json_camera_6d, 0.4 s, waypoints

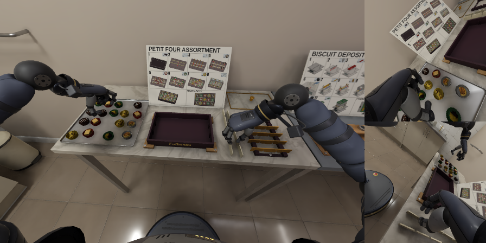R 202 72 497, 5 67 74, -99 -3 10, 14, tips 15 32 124, 24 62 126, 6 61 125, -10 40 66, -21 39 60. L -312 -50 533, 0 67 74, -48 65 -59, 29, tips 16 -16 107, 16 -77 108, 6 -44 74, -10 -40 66, -21 -39 60. Base. Head 2 48. Camera 484, 0 -67 -74
{"right": {"position": [0.202, 0.072, 0.497], "rotation": [-0.092, 0.739, -0.668, -0.994, -0.033, 0.101], "gripper": 0.014, "thumb": [0.015, 0.032, 0.124], "index": [0.024, 0.062, 0.126], "middle": [0.006, 0.061, 0.125], "ring": [-0.010, 0.040, 0.066], "little": [-0.021, 0.039, 0.060]}, "left": {"position": [-0.312, -0.050, 0.533], "rotation": [0.876, 0.360, -0.322, -0.483, 0.651, -0.586], "gripper": 0.029, "thumb": [0.016, -0.016, 0.107], "index": [0.016, -0.077, 0.108], "middle": [0.006, -0.044, 0.074], "ring": [-0.010, -0.040, 0.066], "little": [-0.021, -0.039, 0.060]}, "base": [0.000, 0.000, 0.000], "head": [0.039, 0.837]}

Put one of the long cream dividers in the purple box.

{"right": {"position": [0.201, 0.103, 0.529], "rotation": [-0.069, 0.741, -0.668, -0.996, -0.018, 0.082], "gripper": 0.014, "thumb": [0.015, 0.033, 0.124], "index": [0.024, 0.061, 0.125], "middle": [0.006, 0.061, 0.125], "ring": [-0.010, 0.040, 0.066], "little": [-0.021, 0.039, 0.060]}, "left": {"position": [-0.312, -0.050, 0.533], "rotation": [0.876, 0.360, -0.322, -0.483, 0.651, -0.586], "gripper": 0.029, "thumb": [0.016, -0.016, 0.107], "index": [0.016, -0.077, 0.108], "middle": [0.006, -0.043, 0.073], "ring": [-0.010, -0.040, 0.066], "little": [-0.021, -0.039, 0.060]}, "base": [0.000, 0.000, 0.000], "head": [0.039, 0.837]}
